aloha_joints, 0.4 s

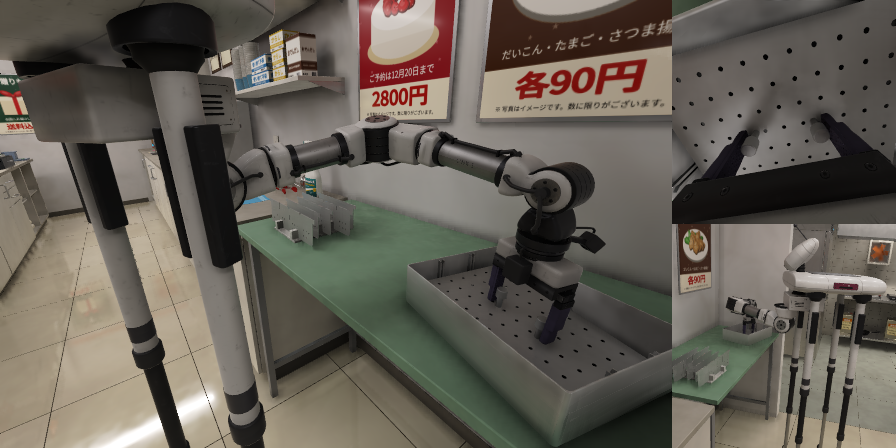R joints 28 101 100 90 -100 -86 -77, 425 -517 46, 6 8 -100, -62 -78 -10, 99. Torso joints 632. Base. Camera -109 -502 376, 79 52 -33, 54 -84 -4
[0.494, 1.760, 1.748, 1.563, -1.742, -1.496, -1.349, 0.90, 0.632, 0.000, 0.000, 0.000]

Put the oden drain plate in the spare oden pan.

[0.431, 1.705, 1.734, 1.613, -1.705, -1.406, -1.342, 0.81, 0.632, 0.000, 0.000, 0.000]
